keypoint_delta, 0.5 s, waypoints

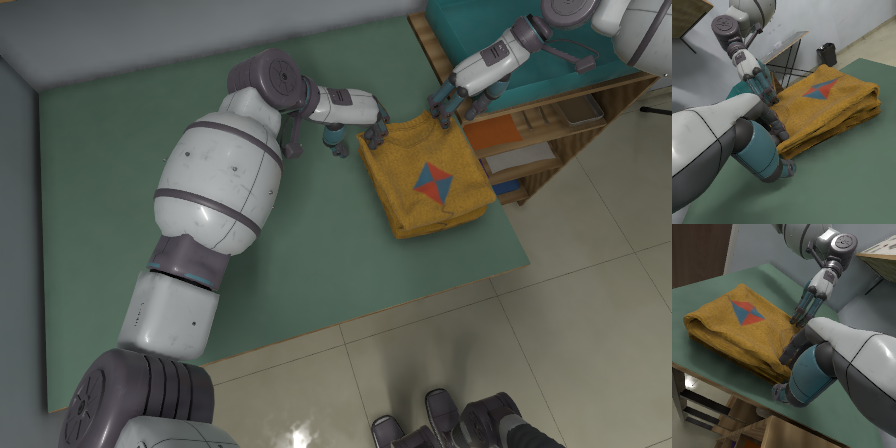R 260 650 505, -8 100 -3, -96 -9 -28, 38, tips 21 28 153, 30 87 154, 5 87 155. L 55 653 435, 16 99 5, -93 17 -34, 38, tips 22 -28 154, 30 -87 155, 6 -88 155. Base. Camera 721, 2 93 38, 100 -2 0

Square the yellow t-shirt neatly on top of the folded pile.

R504477493505500502496499499t500499500i500500500m500500500 L502476492503500502495502499t500500500i500500500m500500499 B500500500
